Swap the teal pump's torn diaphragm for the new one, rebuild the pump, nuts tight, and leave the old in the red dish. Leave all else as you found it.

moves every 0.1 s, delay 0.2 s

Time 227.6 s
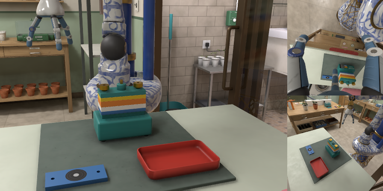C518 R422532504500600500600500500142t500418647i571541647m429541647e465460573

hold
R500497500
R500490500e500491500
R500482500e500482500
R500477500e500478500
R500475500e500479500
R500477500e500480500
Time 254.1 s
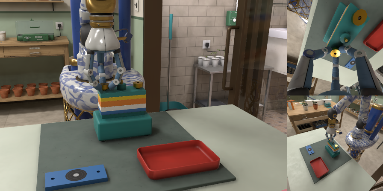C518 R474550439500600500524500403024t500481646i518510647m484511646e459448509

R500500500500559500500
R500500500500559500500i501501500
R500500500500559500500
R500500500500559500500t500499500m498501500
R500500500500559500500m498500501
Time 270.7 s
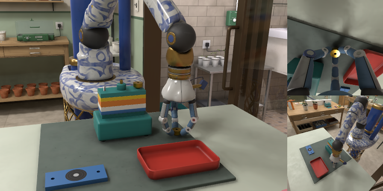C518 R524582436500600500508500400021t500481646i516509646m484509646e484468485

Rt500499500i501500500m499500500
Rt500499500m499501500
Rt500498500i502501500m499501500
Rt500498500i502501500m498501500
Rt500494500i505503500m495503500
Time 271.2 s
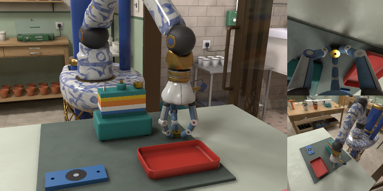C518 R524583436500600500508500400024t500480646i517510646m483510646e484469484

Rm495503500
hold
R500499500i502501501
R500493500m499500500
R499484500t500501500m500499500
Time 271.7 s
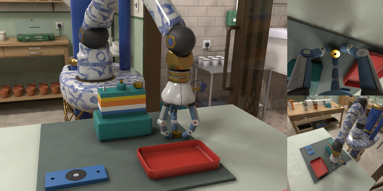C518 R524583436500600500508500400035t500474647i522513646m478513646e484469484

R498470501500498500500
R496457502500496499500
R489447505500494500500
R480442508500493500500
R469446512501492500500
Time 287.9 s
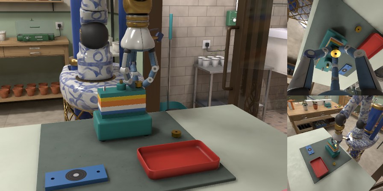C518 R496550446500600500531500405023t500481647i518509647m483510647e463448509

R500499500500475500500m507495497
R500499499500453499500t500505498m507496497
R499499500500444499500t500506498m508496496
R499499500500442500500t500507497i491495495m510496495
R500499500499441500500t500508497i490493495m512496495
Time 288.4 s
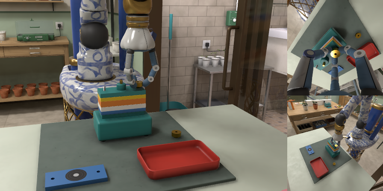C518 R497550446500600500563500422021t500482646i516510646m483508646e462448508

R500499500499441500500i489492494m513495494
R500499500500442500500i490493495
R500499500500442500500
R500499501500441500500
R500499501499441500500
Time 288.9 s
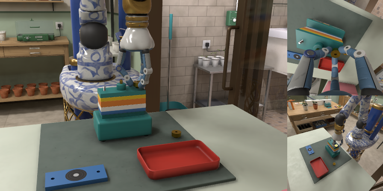C518 R496550446500600500598500521021t500482646i516509646m483509646e460448507

R500499501500442500500
R500499501500442500500
R500499501500442500500
R499499502500445500500t500506497i493495496m510497496
R499499501500464500500t500502499i497499499m503499499
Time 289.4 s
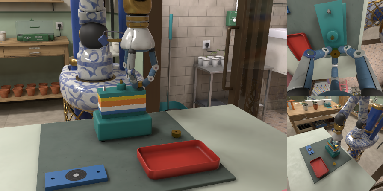C518 R497550446500600500524500597021t500482646i516509646m483508646e457449506

R499499501500489500500t500499500i500501500m499500500
R499499501500521500500i501501500m499501500
R500499501500547500500t500499500i502501500m499502500
R500499501500558500500t500498500i502502500m498501500
R500500500501559500500t500498500i502502500m498501500
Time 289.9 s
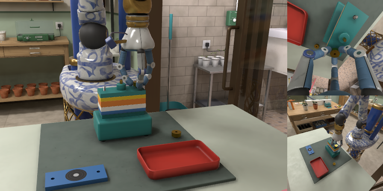C518 R496550446500600500484500599024t500480647i517509646m481509646e456449505

R499500500501559500500t500498500
R500500500500559500500
R500500500500559500500i501501500m500501500
R500500500501559500500t500499500
R500500500501559500500m500501500
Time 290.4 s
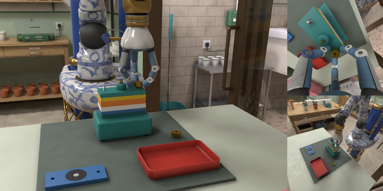C518 R496550446500600500582500558029t500477647i519511646m479511647e459448507

R500499500500559500500i501500500
R500499500500559501500
R500500500501559500500t500503500i498499500m503499500
R500501500501559500500t500505500i496498500m504498500
R500500500500555500500t500505500m504498500
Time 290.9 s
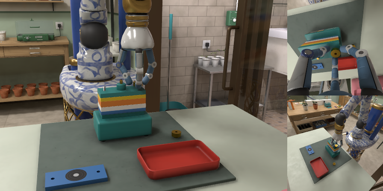C518 R496550446500600500587500451031t500476647i520512646m479511647e462448508

R500499500500535500500t500505500i496498500m504498500
R499500500500510500500t500501500i496498500m504498500
R500500500500479500500t500503498i496498498m504497498
R500500500500454500500t500507496i491495495m508495495
R500500500500443500500t500510495i488492493m513494493
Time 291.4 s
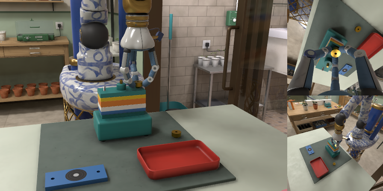C518 R496550446500600500531500405023t500481647i518510647m483510647e463448509

R500499500499441500500
R500499500499441500500m513496494
R500499500500441500500
R500499501500441500500t500508497
R500499501500441500500i490491494m513497494
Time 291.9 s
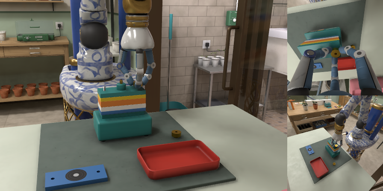C518 R496550446500600500597500475020t500483646i516510646m483508646e461448508

R500499501500441500500
R500499501500441500500
R499499502500441500500
R499499502500441500500
R499499501500440499500
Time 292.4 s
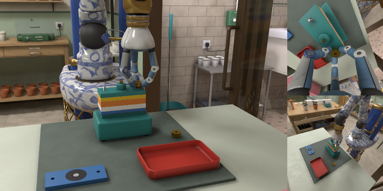C518 R497550446500600500564500576020t500482646i516510646m483508646e459449506

R499499501500444499500t500507497i493494496m510498496
R499499501500464500500t500502499i497498499m504499499
R498499501500490500500t500499500i500501500m499500500
R498499501500521500500t500499500i501501500m499501500
R499499501500547500500t500498500i502501500m499502500
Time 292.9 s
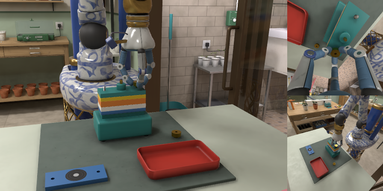C518 R497550446500600500472500596021t500482646i516510646m483508646e456449505

R500500501500558500500i503501500m499501500
R500500500501559500500t500498500i503501500m498501500
R500500500501559500500i501501500m498501499
R500500500501559501500
R500499500500559501500t500499500i501500500m499501500
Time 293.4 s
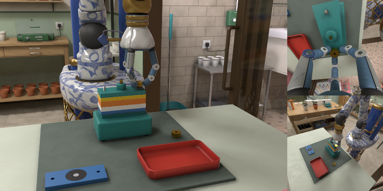C518 R497550446501600500548500588027t500479647i519511646m481510647e458448507

R500499500500559500500t500499500
R500500500500559500500t500499500m500501501
R500500500501559500500t500499500m500501500
R500500500501559500500
R500500500500559500500t500503500i499499501m503499500
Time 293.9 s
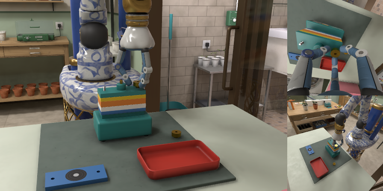C518 R496550446500600500600500494031t500477647i520511646m479511647e461448508

R500500500500559500500t500505500i497498501m504498500
R500500500500554500500t500505500i496498500m504498500
R500500500500534500500t500505500i495498500m505498500
Rt500502499i497499499m502499499
Rt500505498i493497497m506496497
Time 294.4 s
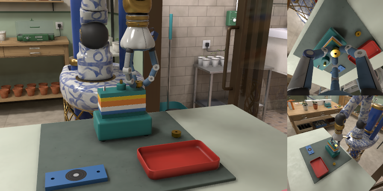C518 R496550446500600500540500409025t500481647i519510647m482510647e463448509

Rt500508496i488494494m510493494
R500500500500496500500t500506497i491495495m508495496
R500499500500476500500
R500499500500453500500
R500499500500443500500t500506497
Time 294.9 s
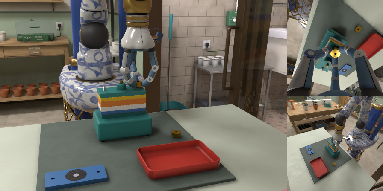C518 R497550446500600500533500406021t500482646i517509646m483509646e463448509

R499499500500442500500t500507497i491494496m510496496
R499499500500442500500t500508497i490493495m512495495
R500499500500442500500t500508496i489492494m512495494
R500499501500442500500
R500499501499441500500
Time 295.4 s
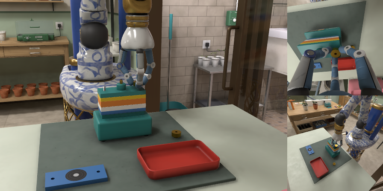C518 R496550446500600500597500477021t500483646i516510646m483509646e462448508

R500499501499441500500
R499498501500442500500e491501497
R499499501500442500500
R499499501500442500500
R499498501500441500500
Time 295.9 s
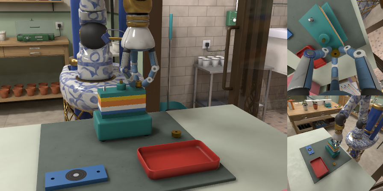C518 R497550446500600500563500577021t500482646i516509646m483508646e459449507

R499499501500445500500t500507497i493495496m510497496
R499499501500465500500t500502499i497498499m503499499
R499498501500490500500t500499500i500501500m499500500
R499499501500521500500t500499500i501501500m499501500
R499499500500546500500t500499500i502501500m499502500
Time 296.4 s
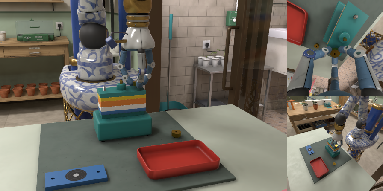C518 R497550446500600500473500596021t500481646i516509646m483508646e456449505

R499500500500557500500t500499500i503502500m498502500
R500500500500559500500t500499499
R500500500501559500500
R500500500501559500500
R500500500500559500500t500499500
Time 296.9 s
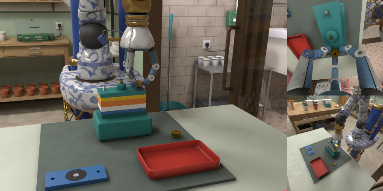C518 R496550446500600500548500588028t500479646i519511646m480511647e458449506

R500499500500559500500t500498501i501500500m500501500
R500500500501559500500
R500500500501559500500
R500500500500559501500i501501500
R500500500500559501500t500502500i498499500m502499500
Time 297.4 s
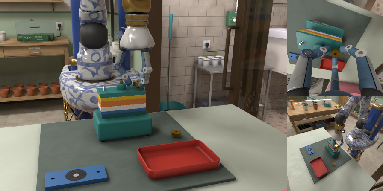C518 R496550446500600500600500494030t500477646i520511646m480511646e460448508

R500500500501558500500t500505500i496498500m504498500
R500500500500555499500m504498500
R500500500500536500500t500505500i496498500m504498500
R500500500500511500500t500501499i498499499m502499499
R500500500500479500500t500504498i494497497m506496497
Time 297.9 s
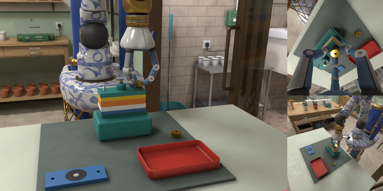C518 R496550446500600500540500408025t500480647i519510647m482510647e463448509

R500499500500453500500t500506497i491495496m508495496
R500499500500443500500i492494496m509496496
R499499500500441500500t500507497i491493495m510495495
R499499501500441500500t500508497i491492495m511495495
R500499501499441500500i490492494m512494494
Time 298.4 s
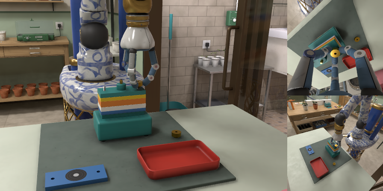C518 R497550446500600500576500436022t500482646i516511646m483509646e462448508

R499499501499441500500
R499499501500441500500
R499499500500441500500i491491495m512495494
R499499501500441500500
R499499501500441500500
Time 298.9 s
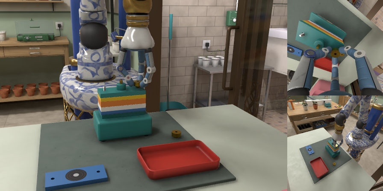C518 R497550446500600500591500541021t500482646i516511646m483509646e460448507

R499499501500441500500
R499499501500441500500
R499499501500445500500t500506497i494493496m509496496
R499499500500464500500t500502499i498498499m503499499
R499499500500489500500t500500499i500501500m499500500
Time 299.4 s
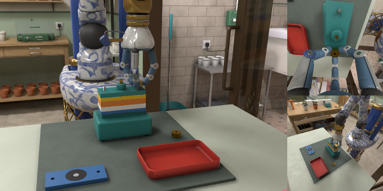C518 R497550446500600500502500600021t500482646i516510646m483509646e457449506

R499499500500521500500t500499500i501501500m499501500
R499500500500547500500t500499500i502501500m498501500
R500500500500557500500t500498500i503502500m498501500
R500500501500559500500t500498500
R500499501500559500500t500498500
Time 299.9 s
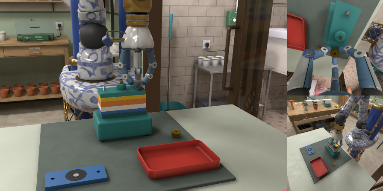C518 R496550446500600500506500600025t500479646i517510646m481510647e457449506

R500499500501559500500t500498500m499501500
R500500499501559500500i501500500
R500500500500559500500
R500500500500559500500
R500500500501559500500
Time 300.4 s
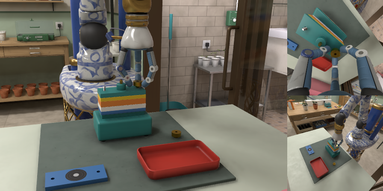C518 R496550446500600500592500538030t500477646i519512646m480511647e460448507

R500500500501559500500i501500500
R500500500500559500500t500502500i499499500m503499500
R500500500500558500500t500505500i497498500m505498500
R500500500501554500500
R500499500501534500500t500505500i497498500m505497500
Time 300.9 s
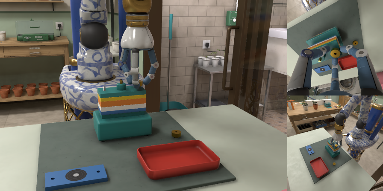C518 R496550446500600500574500433031t500477646i520512646m480511647e462448509

R500499500500512500500t500501500i499500500m501499499
Rt500503498i495498498m505496497
Rt500507496i490495495m510493494
R499500500500496500500t500509496i488493494m512492494
R499500500500476500500
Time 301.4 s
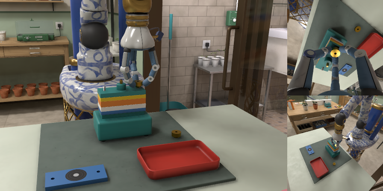C518 R497550446500600500530500405024t500481647i518510647m484510647e463448509

R500499500500454500500
R500499500500444500500
R500499501499442500500
R499499501499442500500
R499499500500442500500
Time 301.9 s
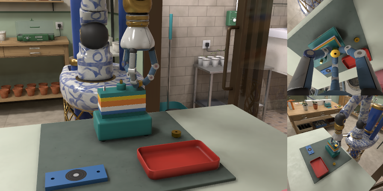C518 R497550446500600500578500437021t500482646i517510646m484509646e462448508

R500499500500442500500
R500499500500442500500m513494494
R499499501500442500500
R500500500500442500500
R499499500499442500500
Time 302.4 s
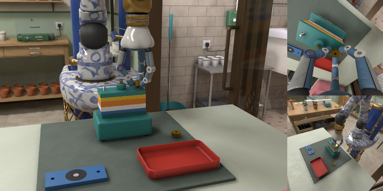C518 R497550446500600500595500531021t500482646i517510646m484509646e460448507

R499497501499446499500
R499496501500467500500
R499497500500489500500
R500498500500498500500
hold
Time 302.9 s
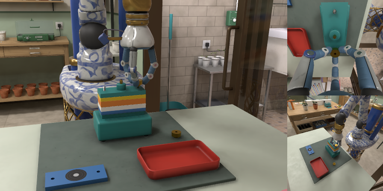C518 R496549446500600500520500598021t500482646i517509646m484509646e458449507

hold
hold
hold
R499497500
R499495500
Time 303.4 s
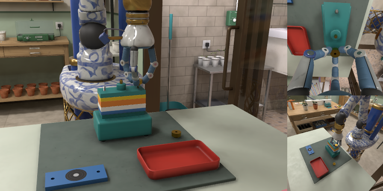C518 R497549446500600500518500598021t500482646i517509646m484509646e458448507

R500494501
R500494501
R500494500
R500495500
hold
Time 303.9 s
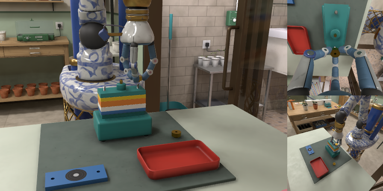C518 R496546446500600500518500598021t500482646i517509646m485510646e458448508

R500499500
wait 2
R504498504500501500500
R509497510500502500500
R518502520500503500500
R527512528500505500500
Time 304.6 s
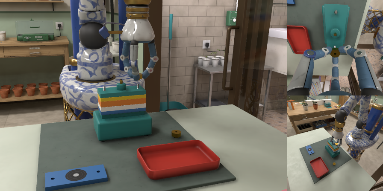C518 R497545447500600500519500598021t500482646i517509646m485510646e458448509

R532526532500508500500
R531539532501510500500i491494495m511493493
R525548526501510500500
R518551518500509500500
R510545511500508499500
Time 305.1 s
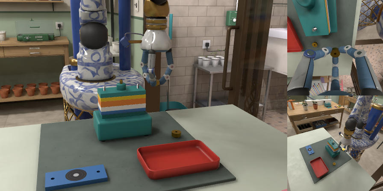C518 R511555462500600500531500595021t500482646i517509646m485510646e462448509

R505536506500506499500
R501526503
R500518501500502500500i489495495m510493495
R500513500
R500510500
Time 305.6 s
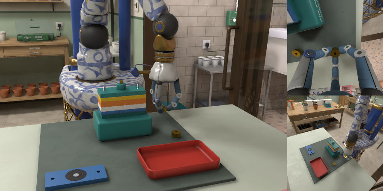C518 R516578468500600501542500591021t500482646i518509646m485509645e471455497

R500507500
R500505500t500506497i492496497m508494496
R500503499t500502499i497498499m503498499
Rt500499500i501500500m499500500
Rt500498500i501500500m499501500
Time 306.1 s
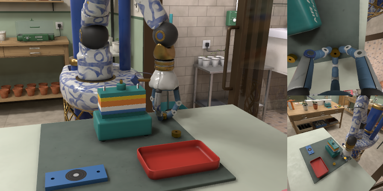C518 R516583468500600501543500590021t500482646i517510646m485509646e474457494

Rt500498500i502501500m499501500
Rt500497500i502501500m498501500
Rt500494500i505503500m495503500
Ri505503500m494502500
Rt500495500i503502500
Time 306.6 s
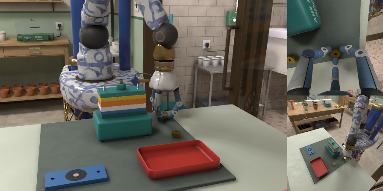C518 R516584467500600501543500590026t500480646i519511646m483511646e474457494

R500497501m497501500
R500492501
R500483500499501500500t500495500i504502500m496503500
R499469499500504500500t500490500i509505500m491505500
R497456498500509500500t500485500i513508500m487508500
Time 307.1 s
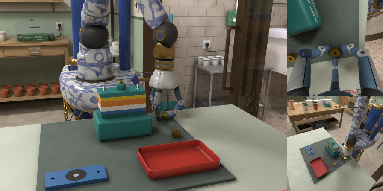C518 R516582468500600500543500590038t500473646i523513646m477513646e473456495

R493446495500514500500t500487500i512507500m488507500
R488441492501518500500
R481442487501521500500
R472447481501522500500
R463457475501523500500
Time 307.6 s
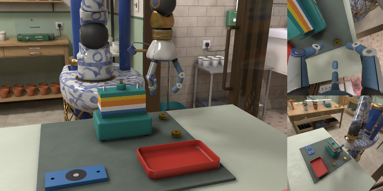C518 R513557465500600500561500580069t500457646i537521646m464521646e464448511

R455470469500523500500
R450486465500522501500
R450500467501520501500
R457513471500516501500
R468519478500511501500
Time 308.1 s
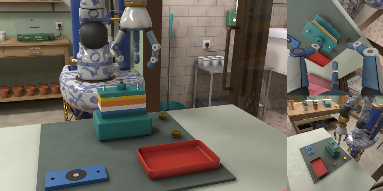C518 R493538451501600500588500547071t500456646i538522646m462522646e458445518

R482518488500507501500
R492513495
R498507499499501500500
hold
R500500500
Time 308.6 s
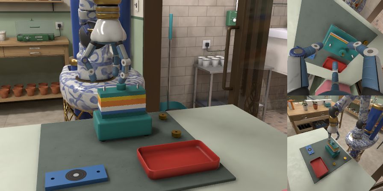C518 R478545440500600501596500530071t500456646i538522646m462522646e456447510

hold
hold
R500504500
R501510500
R501516500
R500518500
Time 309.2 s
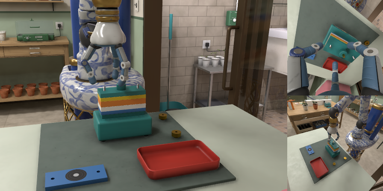C518 R478547440500600500596500529071t500456646i538522646m462522646e456447510

R500514500
R500509500t500502500i498499500m502499500
R500504500t500504500i496498500m504498500
hold
Rt500504500i496498500m504498500
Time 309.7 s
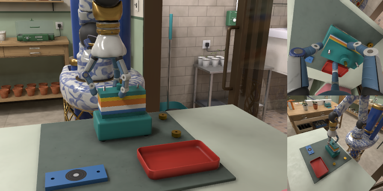C518 R478555440500600500596500529070t500457646i537521646m463522646e456449506

Rt500504500i496498500m504498500
Rt500504500m504498500
Rt500502500m503498500
Rt500507499i490494498m510494498
Rt500512497i483490495m517490495
Rt500514496i481489494m518489494
Ri482490494
hold
Ri483491494m518491494
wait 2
R499498500
R499497500
